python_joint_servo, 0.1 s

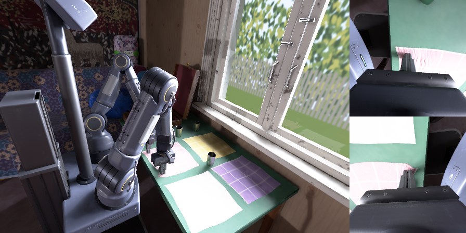R joints -29 30 -7 132 -31 29 -38, 304 -105 15, -1 0 -100, -100 1 1, 1. L joints -13 33 15 130 -47 37 -22, 308 85 15, 0 0 -100, 100 -2 0, 0. Torso joints 418. Base. Camera -26 -688 669, 49 75 -45, 85 -52 6
right.servo_j([-0.498, 0.527, -0.123, 2.312, -0.546, 0.509, -0.664])
right.gripper.move(0.001)
left.servo_j([-0.225, 0.583, 0.264, 2.269, -0.824, 0.647, -0.383])
left.gripper.move(0.000)
torso.move(0.418)
base.move(0.000, 0.000, 0.000)

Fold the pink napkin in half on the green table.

right.servo_j([-0.494, 0.498, -0.108, 2.302, -0.530, 0.547, -0.680])
right.gripper.move(0.000)
left.servo_j([-0.216, 0.556, 0.285, 2.263, -0.792, 0.676, -0.411])
base.move(0.000, 0.000, 0.001)
